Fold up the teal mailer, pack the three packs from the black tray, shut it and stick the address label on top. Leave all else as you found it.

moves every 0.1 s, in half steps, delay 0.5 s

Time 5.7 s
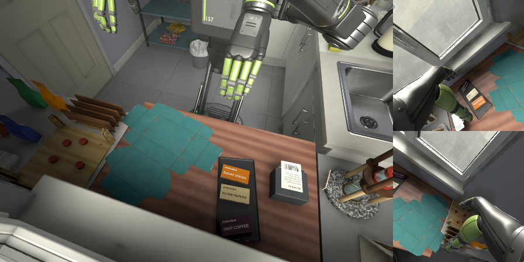C556 R444568394500600500462500408096t515488623i521606624m504606625r487607622l472604602e406552469 L518578343500600500538499592096t515512623i521394624m504394625r487393622l472396602e595566375

E495528
E492543
E492541
hold
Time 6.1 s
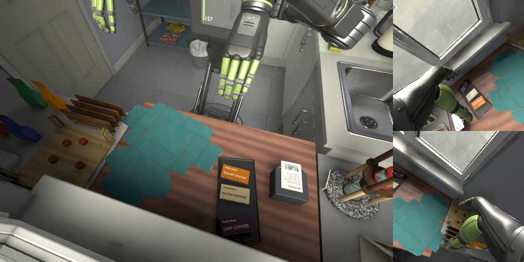C556 R444568394500600500462500408096t515488623i521606624m504606625r487607622l472604602e406552469 L518578343500600500538499592096t515512623i521394624m504394625r487393622l472396602e595566375

hold
hold
hold
hold
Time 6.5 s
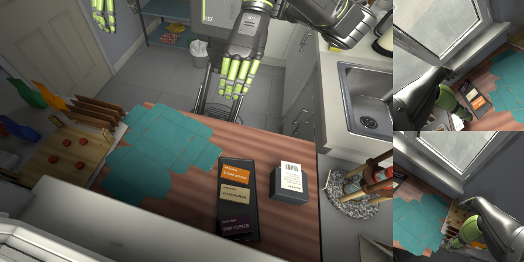C556 R444568394500600500462500408096t515488623i521606624m504606625r487607622l472604602e406552469 L518578343500600500538499592096t515512623i521394624m504394625r487393622l472396602e595566375

hold
hold
hold
R507502500500500496500
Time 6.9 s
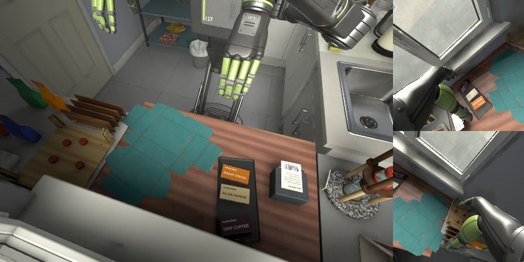C556 R444568394500600500462500408096t515488623i521606624m504606625r487607622l472604602e406552469 L518578343500600500538499592096t515512623i521394624m504394625r487393622l472396602e595566375

R518510498500500488500
R528516496499500479500
R539522494499500469500
R551526494500502460500e493520500
R562528493502504451500e491524501
R572526497504506443500e492530498
R579522501509510432500e490536499
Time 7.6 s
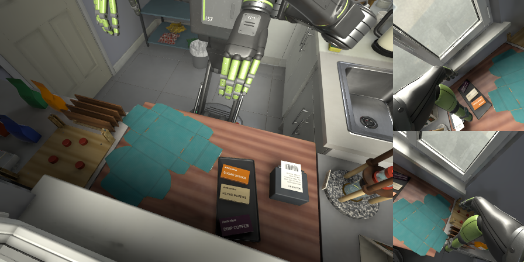C556 R448570393509600500462503408096t515488623i521606624m504606625r487607622l472604602e406554468 L518578343500600500538499592096t515512623i521394624m504394625r487393622l472396602e595566375

R583514504515514424500e488542500
R584504505521520415500e489544502
R581492507529524408500
R573478506537528402500
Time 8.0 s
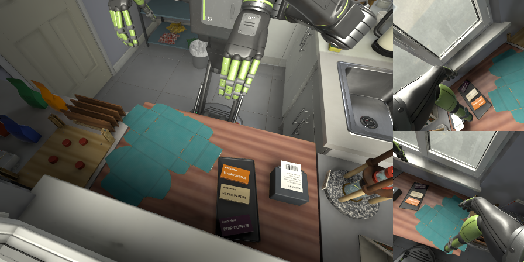C556 R464577391549587501463522409096t515488623i521606624m504606625r487607622l472604602e404559468 L518578343500600500538499592096t515512623i521394624m504394625r487393622l472396602e595566375

R556466502545530397500
R537460495556532390500
R514458484566536388500
R488464474574536386500
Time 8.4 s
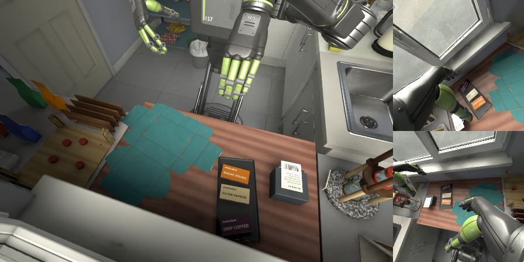C556 R484575392592539501477558422096t515488623i521606624m504606625r487607622l472604602e402569469 L518578342500600500538499592096t515512623i521394624m504394625r487393622l472396602e595566375

R466476465580536384500
R444496458584536384500
R430522455589534383500
R419550455590534385500
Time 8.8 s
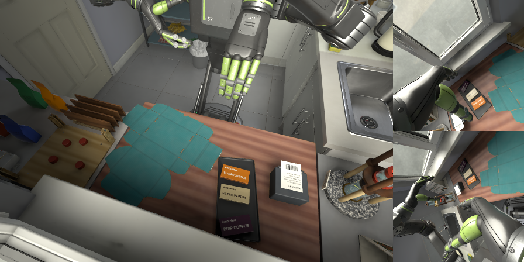C556 R490565389594472481516586452096t515488623i521606624m504606625r487607622l472604602e400581472 L518578343500600500538499592096t515512623i521394624m504394625r487393622l472396602e595566375

R411578462588536386500
R412602474588538386500
R419624488586540390500e503534534
R429638508581542398500e504528533
